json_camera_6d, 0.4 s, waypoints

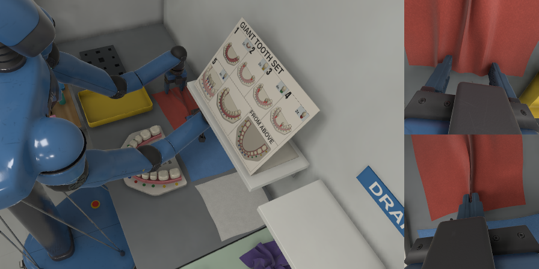R -50 -64 1557, -32 3 95, 91 -27 31, 4. L -139 -224 1663, -16 59 79, -91 23 -35, 68. Base. Camera 1252, 10 -57 -81
{"right": {"position": [-0.050, -0.064, 1.557], "rotation": [-0.266, -0.962, -0.062, 0.910, -0.272, 0.312], "gripper": 0.004}, "left": {"position": [-0.139, -0.224, 1.663], "rotation": [0.395, 0.774, -0.495, -0.905, 0.235, -0.354], "gripper": 0.068}, "base": [0.000, 0.000, 0.000]}

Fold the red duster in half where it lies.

{"right": {"position": [-0.049, -0.062, 1.559], "rotation": [-0.267, -0.962, -0.058, 0.911, -0.271, 0.312], "gripper": 0.006}, "left": {"position": [-0.136, -0.224, 1.666], "rotation": [0.395, 0.774, -0.495, -0.904, 0.230, -0.361], "gripper": 0.066}, "base": [0.000, 0.000, 0.000]}
